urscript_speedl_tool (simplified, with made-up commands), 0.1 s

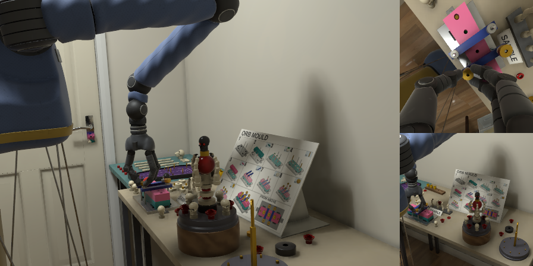R -232 401 1526, 1 100 -1, 97 -1 -26, 13, tips 0 -18 176, 15 17 177, -15 17 177. Base. Camera 505, -1 15 99, 100 5 0

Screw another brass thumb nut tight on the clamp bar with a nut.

speedl(in_tool([0.006, -0.004, 0.001, 0.04, -0.04, 1.82]), a=5)
rq_move(255)
set_thumb([0.000, 0.013, -0.002])
set_index([0.000, 0.000, 0.000])
set_middle([0.000, 0.000, 0.000])
set_base([0.000, 0.000, 0.00])
